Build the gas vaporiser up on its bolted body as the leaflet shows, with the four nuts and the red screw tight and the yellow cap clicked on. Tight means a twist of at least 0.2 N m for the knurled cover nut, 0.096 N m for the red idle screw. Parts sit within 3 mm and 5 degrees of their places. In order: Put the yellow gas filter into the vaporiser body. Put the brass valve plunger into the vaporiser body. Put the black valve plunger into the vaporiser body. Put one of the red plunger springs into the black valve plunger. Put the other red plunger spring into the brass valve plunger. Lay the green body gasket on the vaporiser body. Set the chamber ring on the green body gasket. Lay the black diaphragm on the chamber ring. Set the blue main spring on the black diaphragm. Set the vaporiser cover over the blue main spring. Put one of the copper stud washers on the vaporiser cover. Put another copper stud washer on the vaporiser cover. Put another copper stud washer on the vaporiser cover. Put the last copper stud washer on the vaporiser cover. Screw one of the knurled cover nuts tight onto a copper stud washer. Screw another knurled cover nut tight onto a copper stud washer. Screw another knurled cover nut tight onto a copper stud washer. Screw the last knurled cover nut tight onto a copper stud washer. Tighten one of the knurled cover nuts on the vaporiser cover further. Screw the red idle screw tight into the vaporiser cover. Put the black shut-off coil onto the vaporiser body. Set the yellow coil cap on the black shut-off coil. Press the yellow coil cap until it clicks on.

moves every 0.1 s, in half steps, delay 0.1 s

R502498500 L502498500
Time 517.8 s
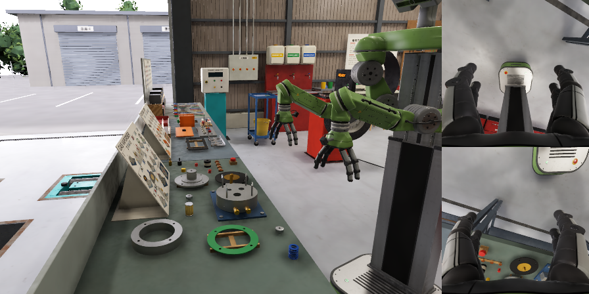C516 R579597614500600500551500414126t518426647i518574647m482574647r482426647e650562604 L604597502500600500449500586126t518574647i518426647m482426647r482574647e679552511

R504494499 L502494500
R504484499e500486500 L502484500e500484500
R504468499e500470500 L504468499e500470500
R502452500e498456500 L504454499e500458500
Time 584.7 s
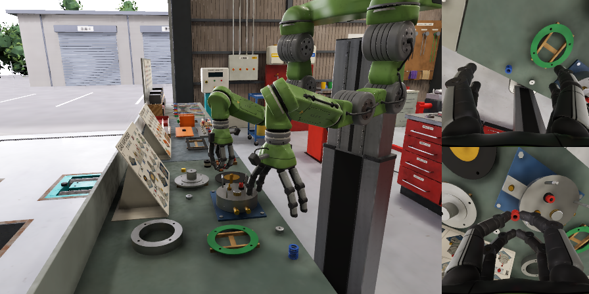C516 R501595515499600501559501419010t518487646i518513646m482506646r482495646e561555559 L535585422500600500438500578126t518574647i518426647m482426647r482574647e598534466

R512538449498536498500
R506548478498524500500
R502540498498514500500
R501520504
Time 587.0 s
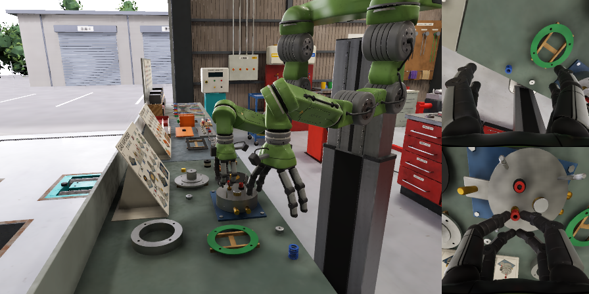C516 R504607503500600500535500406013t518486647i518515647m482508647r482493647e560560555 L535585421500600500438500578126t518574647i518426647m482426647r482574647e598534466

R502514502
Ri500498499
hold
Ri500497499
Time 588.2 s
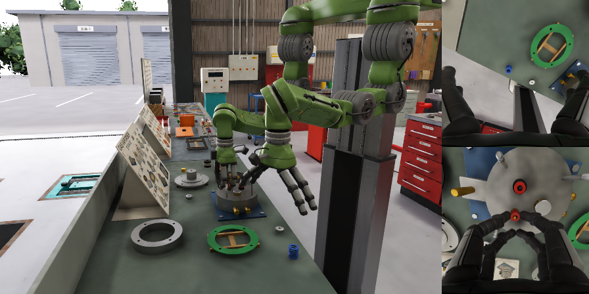C516 R505610503500600500535500406012t518486646i518514647m482508646r482493647e560561555 L535585421500600500438500578126t518601628i518399630m482399630r482601630e598534466

Rt500503499 Li500499499m500499499r500501499
hold
Rt500501499i500498499m500501500r500499500 L499504504t500497502i500503502m500503502r500497502
Rt500494499i500504499m500510500r500491500 L481524518500506500500t500492507i500510506m500510506r500490506
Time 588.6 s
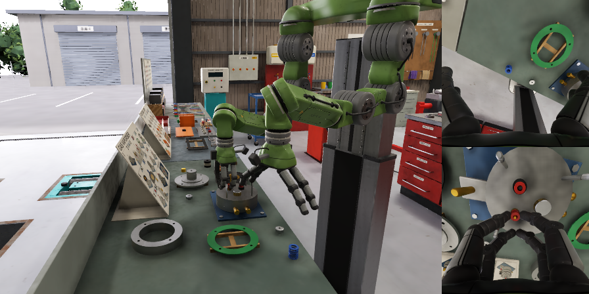C516 R505610503500600500535500406012t518487647i518514647m482508646r482493647e560561555 L535585421500600500438500578126t518600627i518398629m482398629r482602629e598534466

R500500502t500491499i500508499m500512500r500486500 L460548534500514500500t500488510i500513508m500513508r500487508
Rt500491499i500509499 L446568547500518500500t500493504e471516510
R500494502t500497501i500505501e498496498 L439574553498520500500t500499501i500501500m500501500r500499500e465520511
R500464502t500501501i500500501m500503501 L436578556498520500500t500500501i500502501m500502501r500498501e462522512
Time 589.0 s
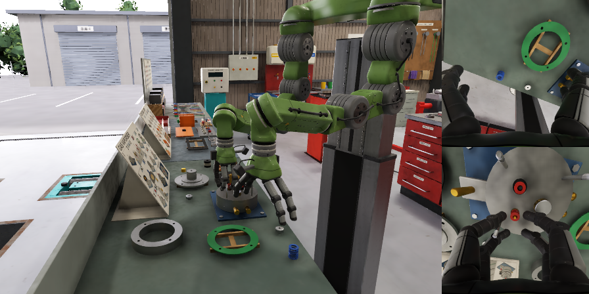C516 R504610503500600500535500406028t518477646i518522646m482519646r482481647e560561555 L527595428501600501445500584126t518590635i518410636m482410636r482590636e594537467

R497434505 L436578556498522502500t500490506i500519509m500519509r500481509
R472434522m500501500 L440578555501522504500t500499501i500501501m500501501r500499501
R447460541 L445576550501520504500t500496502i500504502m500504502r500496502
R425492556 L458566537498514502500t500503499i500493497m500493497r500507497
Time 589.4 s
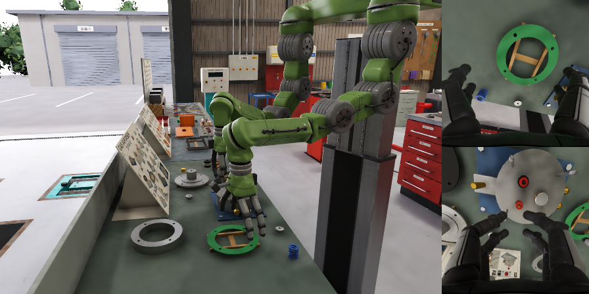C516 R501599506499600500535500406026t518479647i518521647m482521647r482479647e559558555 L514612439501600501459500591126t518587638i518417640m482417640r482583640e585540469

R416516561 L476552523498510502500i500496498m500496498r500504498
R416528561 L490530512
R420528559
R436522549
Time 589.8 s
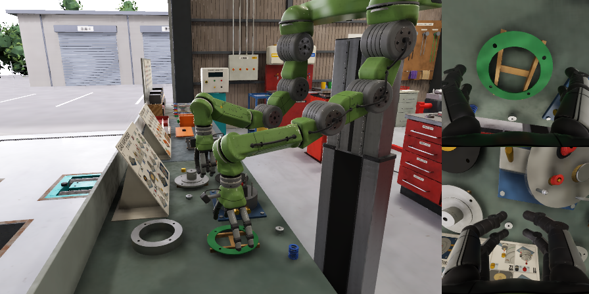C516 R481603520501600500535500406026t518479647i518521647m482521646r482479647e548556556 L508621443501600500464501593126t518588638i518412638m482412638r482588638e579542470

R456516535
R477508519500500502500
L504500499
hold
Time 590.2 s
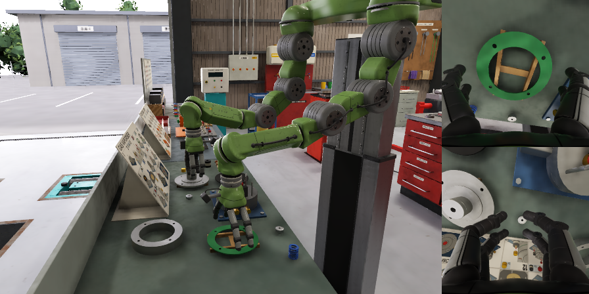C516 R475606524500600500535500406026t518479647i518521647m482521646r482479647e544555557 L508621443500600500464500593126t518588638i518412638m482412638r482588638e580542470

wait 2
R502498502
hold
R504498501 L504498501
hold
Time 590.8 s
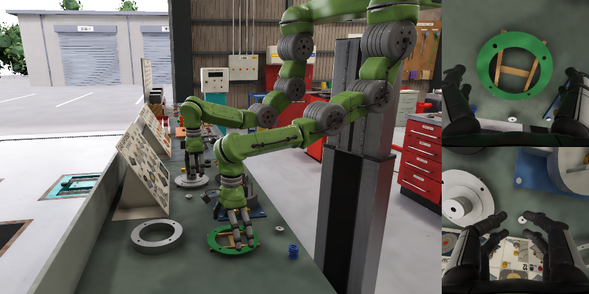C516 R475606524500600500535500406026t518479647i518521647m482521646r482479647e544555557 L509621443500600500464500593126t518588638i518412638m482412638r482588638e580542470

hold
R502498500
hold
L502506500
L502520502
L502528502
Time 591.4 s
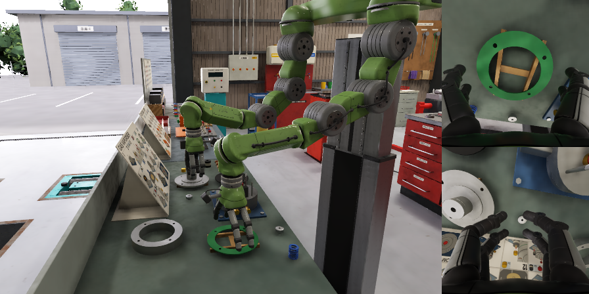C516 R475606524500600500535500406026t518479647i518521647m482521646r482479647e544555557 L509622443501600500464500593126t518588638i518412638m482412638r482588638e579543470

L502526500
L502518500500500502500
hold
hold
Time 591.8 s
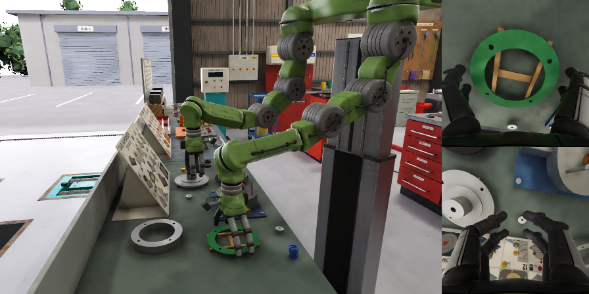C516 R475606524500600500535500406026t518479647i518521647m482521646r482479647e545555557 L509627443501600500464500593126t518588638i518412638m482412638r482588638e579544469

hold
hold
Lt500494504i500504503m500504503r500496503
hold
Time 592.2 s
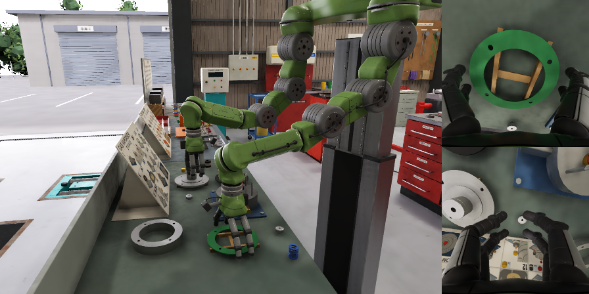C516 R475606524500600500535500406026t518479647i518521647m482521646r482479647e545555557 L509627443500600500464500593126t518588638i518412638m482412638r482588638e579544469

Lt500494504i500504503m500504503r500496503
Lt500496502i500505503m500505503r500495503
Lt500497502i500505503m500505503r500495503
Lt500497502i500505503m500505503r500495503
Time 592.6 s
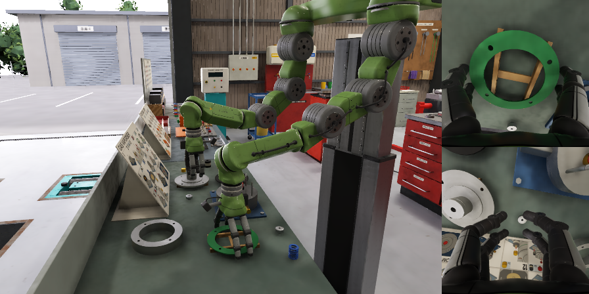C516 R475606524500600500535500406026t518479647i518521647m482521646r482479647e545555557 L509627443500600500464500593126t518580643i518418642m482418642r482582642e579544469

Li500504503m500499500r500496503
Lt500499500i500499500r500501500
Lt500499500i500505502m500506503r500496502
Lt500499500r500495502
L504492501t500497501i500507503m500508503r500493502
L502478502m500506502
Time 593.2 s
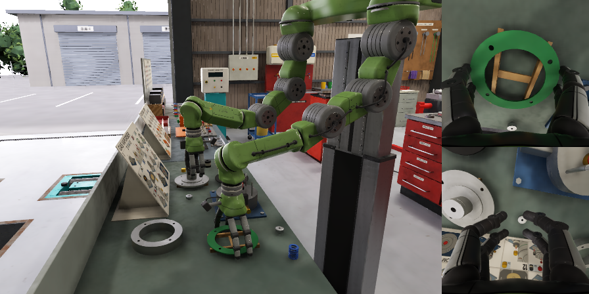C516 R475606524500600500535500406026t518479647i518521647m482521646r482479647e544555557 L509627443500600500464500593126t518579643i518420643m482420643r482580644e579544469

L502454502m500505502
L502432502t500497502i500505502m500504502r500494503
L503410504
L504396507
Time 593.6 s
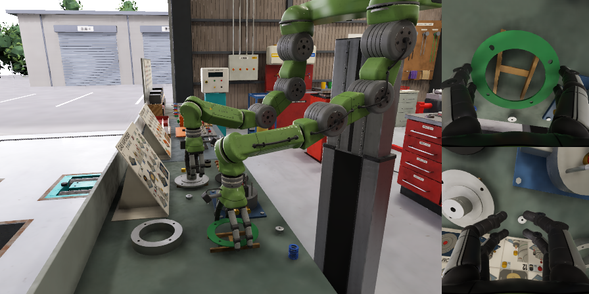C516 R475606524500600500535500406026t518479647i518521647m482521646r482479647e544555557 L509619443500600500464500593126t518579644i518421644m482420643r482579643e581543470

L505398526
L507412556
L509440584
L512468604
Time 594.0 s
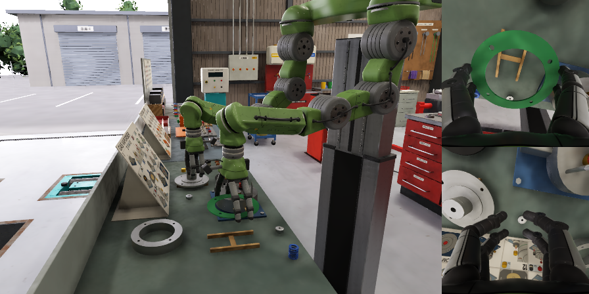C516 R475606524500600500535500406026t518479647i518521647m482521646r482479647e544555557 L509599449499600500464500593126t519579644i518421644m482420643r482579644e584538473

L514490611
L513498616
L512500614
L515502615
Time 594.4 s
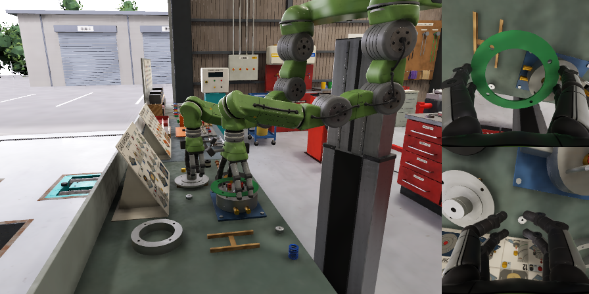C516 R475606524500600500535500406026t518479647i518521647m482521646r482479647e544555557 L511595470499600499464500593126t519579644i518421644m482420643r482579644e588539482

L514504611
L513504607
L511512587
L509524555
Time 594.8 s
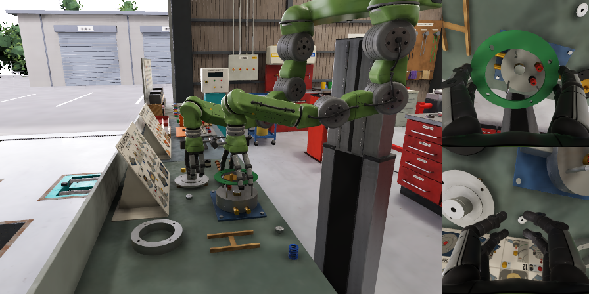C516 R475606524500600500535500406026t518479647i518521647m482521646r482479647e544555557 L514597496500600499464501593126t519579644i518421644m482420643r482579644e591541491

L505526526
L504514507
Li500504502r500493503
hold
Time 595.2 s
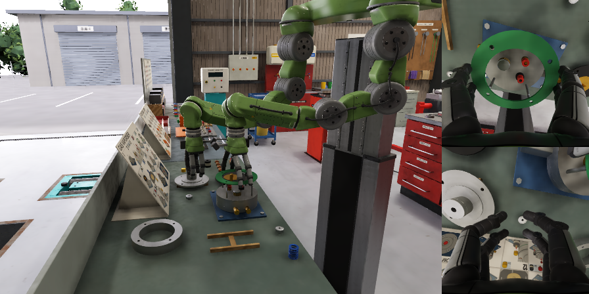C516 R475606524500600500535500406026t518479647i518521647m482521646r482479647e544555557 L514601501500600500464500593126t519579644i518421644m482420643r482579644e591543493

hold
L502498500
hold
L502500498
hold
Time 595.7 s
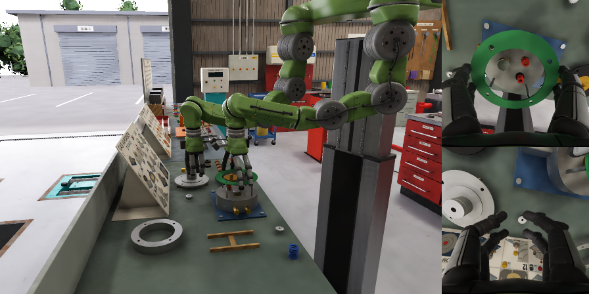C516 R475606524500600500535500406026t518479647i518521647m482521646r482479647e544555557 L514601501500600500464500593126t519578644i518420644m482420643r482579644e591543492

L504502497
L504506497
L504510497
L502510500
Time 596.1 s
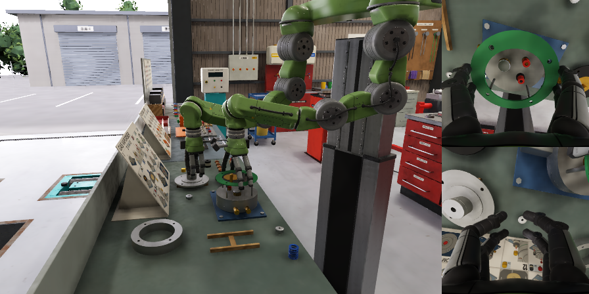C516 R475606524500600500535500406026t518479647i518521647m482521646r482479647e544555557 L514602501500600500464500593126t519578644i518420644m482420643r482579644e591543492

L502512502
L502512500
L502508498
L500506498
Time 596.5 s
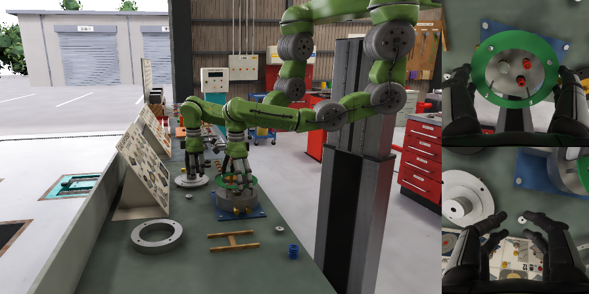C516 R475606524500600500535500406026t518479647i518521647m482521646r482479647e544555557 L514604501500600500464500593126t519578644i518420644m482420643r482579644e591544492

L504504499
L508502498
L504502501
L498500502
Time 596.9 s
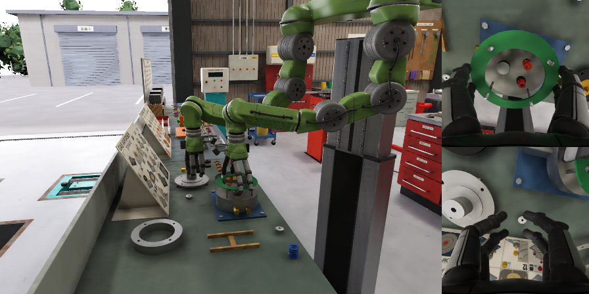C516 R475606524500600500535500406026t518479647i518521647m482521646r482479647e544555557 L515605501500600500464500593126t519578644i518420644m482420643r482579644e592545492

L500500500
L503500495
L504502497
L502506500
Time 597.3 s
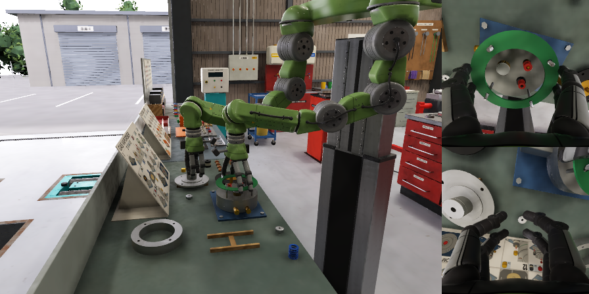C516 R475606524500600500535500406026t518479647i518521647m482521646r482479647e544555557 L514606501500600500464500593126t518578644i518420644m482420643r482579644e591545492

L502506502
hold
hold
hold
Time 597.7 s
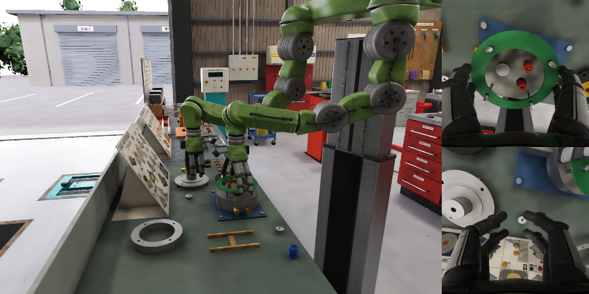C516 R475606524500600500535500406026t518479647i518521647m482521646r482479647e544555557 L514607501500600500464500593126t518578644i518420644m482420643r482579644e591545492

L502508500
L502518500
L504524499
L502524500
L502524500
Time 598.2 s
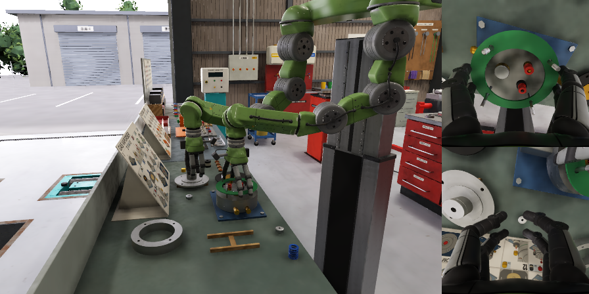C516 R475606524500600500535500406026t518479647i518521647m482521646r482479647e544555557 L514610501500600500464500593126t519578644i518420644m482420643r482579644e591547492

L502522500
L504514499
hold
hold
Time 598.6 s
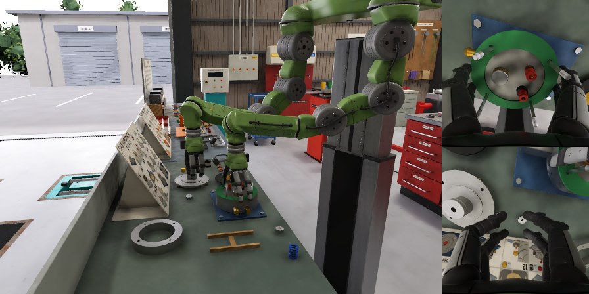C516 R475606524500600500535500406026t518479647i518521647m482521646r482479647e544555557 L514614501500600500464500593126t519578644i518420644m482419643r482579644e591548492

hold
Lt500499500i500503501m500503501r500497501
Lt501500500i500501500m500501500r500500501
Lt500501499i500499499m500499499r500501499
Lt500502499i500498499m500498499r500501499
L502500500500498500500t500502499i500497499m500498499r500502499
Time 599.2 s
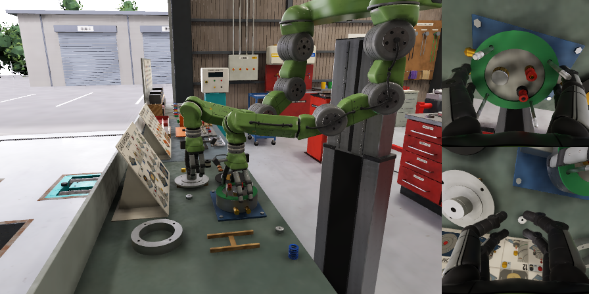C516 R475606524500600500535500406026t518479647i518521647m482521646r482479647e544555557 L514615501500600500464500593126t519579644i518419643m482418642r482580644e591548492

L504494499t500503498i500497498m500497498r500503498
L504464499500500500500t500508495i500493495m500493495r500507495
R508494498 L506436491500502500500i500495495m500495496
R527480495 L517432460i500496497m500497498
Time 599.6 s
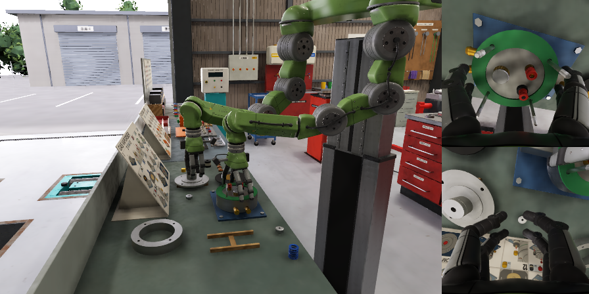C516 R475606524500600500535500406026t518479647i518521647m482521646r482479647e544555557 L515612501500600500464500593126t519583641i518415640m482415640r482583641e592547492

R549464488e513502502 L530448425i500499499e526478475
R566452483 L538460405
R575446479 L539466400
R575448479 L541470398
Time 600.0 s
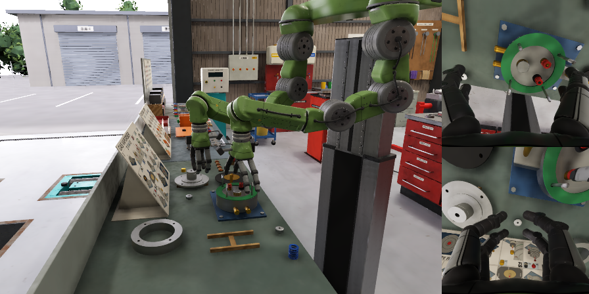C516 R483600522499600500535500406026t518479647i518521647m482521646r482479647e550556558 L519601488500600500464500593126t519588638i518412638m482412638r482588638e597543488

R566454483 L539470398
R541472490 L537474399
L537484401
R502498500 L533512412
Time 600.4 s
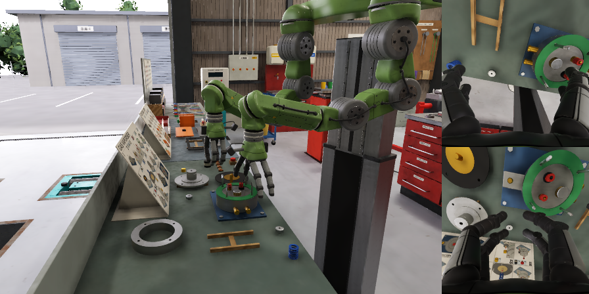C516 R496591519499600500535500406026t518479647i518521647m482521646r482479647e557554559 L527595468500600501464499593126t519588638i518412638m482412638r482588638e602541483

L527542429
Re500482500 L518556456
Re500482500 L511550482
L505528497
